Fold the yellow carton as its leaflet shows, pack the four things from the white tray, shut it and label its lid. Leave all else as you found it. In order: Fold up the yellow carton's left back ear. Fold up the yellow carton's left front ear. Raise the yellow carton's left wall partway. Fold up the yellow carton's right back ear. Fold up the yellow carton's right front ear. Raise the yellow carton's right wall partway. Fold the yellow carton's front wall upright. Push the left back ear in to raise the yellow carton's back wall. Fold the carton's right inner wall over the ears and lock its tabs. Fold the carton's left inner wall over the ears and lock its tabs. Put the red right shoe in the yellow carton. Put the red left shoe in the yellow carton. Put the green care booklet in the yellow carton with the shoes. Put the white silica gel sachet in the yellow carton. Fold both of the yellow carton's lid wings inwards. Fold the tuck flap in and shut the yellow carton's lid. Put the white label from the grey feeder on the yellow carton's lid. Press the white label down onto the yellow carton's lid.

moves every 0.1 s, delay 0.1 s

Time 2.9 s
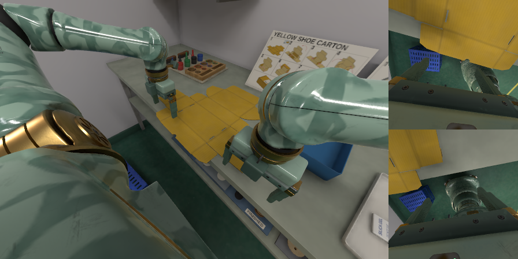C548 R531582281500600501570500429110e590515239 L471589353500600500570500429110e405517326 E546548

hold
R500496499e496488497 L500496499e503487498
R499489499e489468493 L500488499e507466495
R499479499e483454490 L499479499e511451493
R499474498501500500500e483453488 L499474499501500499500e512449492
R500474499e486459489 L500475499e511454493
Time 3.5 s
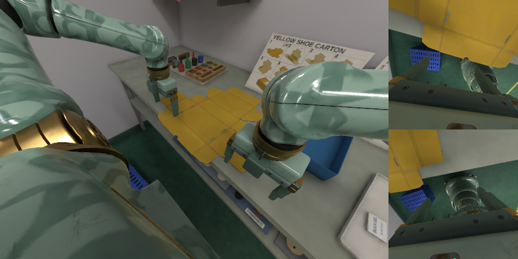C548 R533581283501600501570500429110e587509239 L472588355500600500570500429110e410510326 E546548

R500479500e488466492 L501479500500500500500e511461497
R501486501e490475496 L501487500e511470500
R501495501e494487499 Le508483500
Re497496500 L500500500
hold
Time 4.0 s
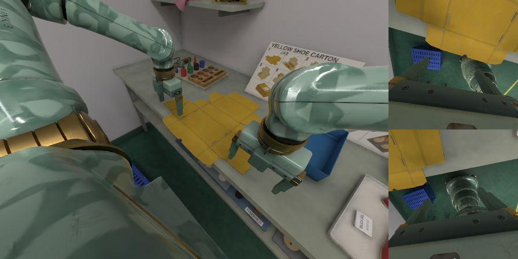C548 R536583286500600501570500429110e585502238 L475590358500600501570501429110e419501327 E546548

R500498500500500500500
L500498499
R499499499 B500501500
B500505501
B500513501
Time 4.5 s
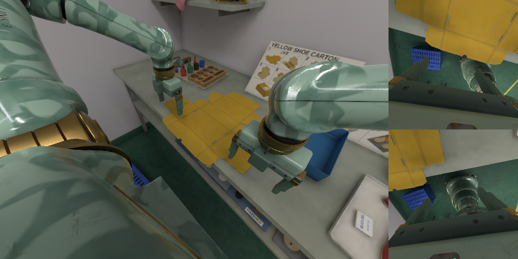C548 R536582286500600501570500429110e584502238 L475589358500600501570501429110e418501327 E546548

B499522502
B499529503
B499536503
B500542503
B499547504
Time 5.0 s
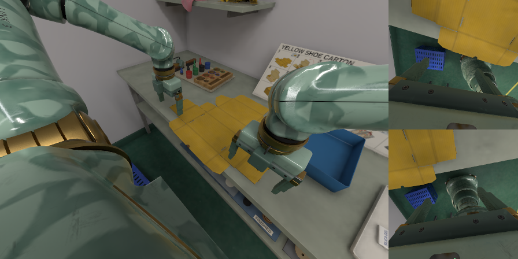C548 R536582286500600501570501429110e586502236 L475589358500600501570501429110e420501325 E546548

B499549505
B499551505
B499552505
B499551505
B499548504
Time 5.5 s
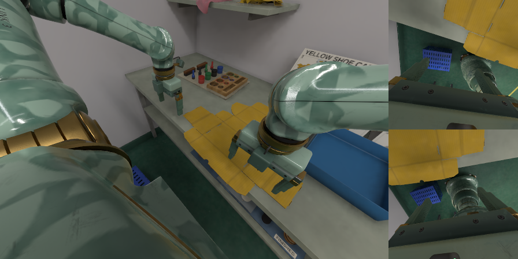C548 R536582286500600501570500429110e586502236 L475589358500600501570501429110e420501325 E546548

B499544504
B499539503
B499533503
B500526502
B500518502
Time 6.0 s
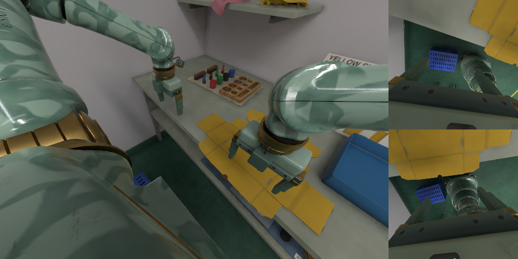C548 R536582286501600501570500429110e585502236 L475589358500600500570500429110e420501326 E546548

B500509501
hold
hold
hold
hold
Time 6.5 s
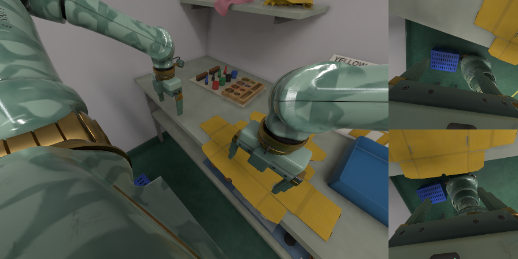C548 R536582286500600501570500429110e584502238 L475589358500600501570501429110e418501327 E546548

hold
L500499500
L499499503500499499500
L498499508500497497500e492508500
L496499513501495495500e486514499
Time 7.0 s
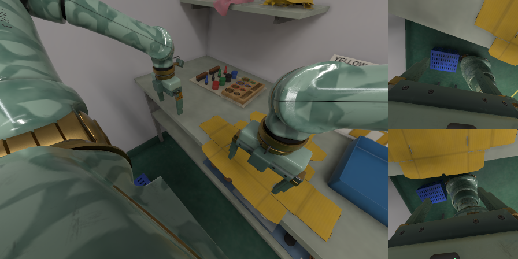C548 R536582286500600501570500429110e584502238 L475589359501600500571500429110e418501327 E546548

L494500518501493493500e482519499
L494502521500491492500e480525500
L494505524500491490500e480533502
L495509526499490489500e481539503
L499513526498490489500e485545505
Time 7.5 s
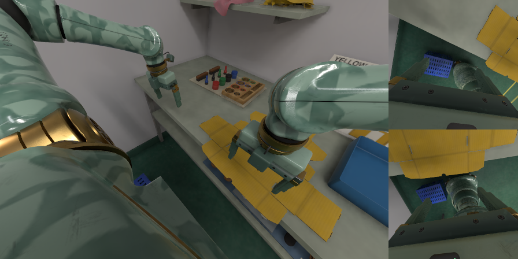C548 R536582286500600501570500429110e584502238 L472591369515599502579489440110e409513327 E546548

L504518525497492489500e491551508
L513522523496493488500e499554511
L523525521495495489500
L535526518495498490500e520550518
L546525515495501491500e532548521
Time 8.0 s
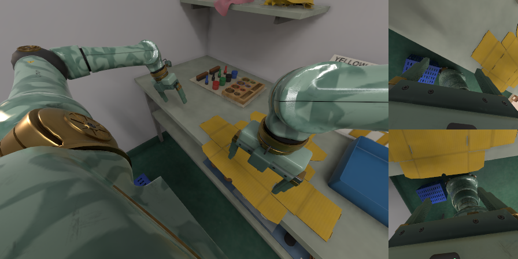C548 R536582286500600501570500429110e584502238 L479602381535594497582468452110e407539332 E546548

L558519511496504493500e543540523
L566514507497507495500e552532523
L573506503499509497500e560520523
L575502498500510501500e567510521
L573498494502511505500e571500517
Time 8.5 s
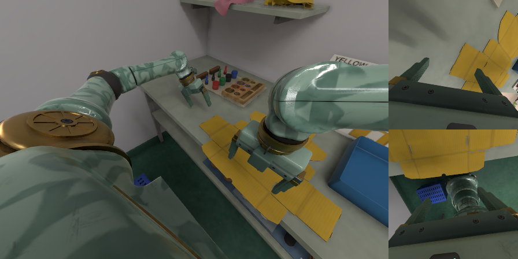C548 R536582286501600501570500429110e584502238 L512610385542590486572458445110e430558343 E546548

L567495490503512508500e571491511
L558494487504512510500e567485506
L547493488505510513500e562481500
L537491490506508514500e556479495
L529487493508507513500e548478493
